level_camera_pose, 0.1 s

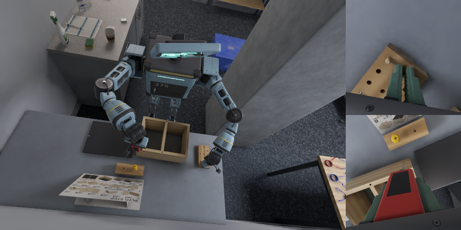R -61 915 291, -1 100 1, -97 -1 25, 42. L 445 1251 272, 2 100 -1, -92 1 -39, 6. Base. Camera 2058, 13 87 48, 99 -15 0
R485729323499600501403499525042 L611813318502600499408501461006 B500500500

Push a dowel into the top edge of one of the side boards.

R485729323499600501403499525032 L611810318502600499408501461000
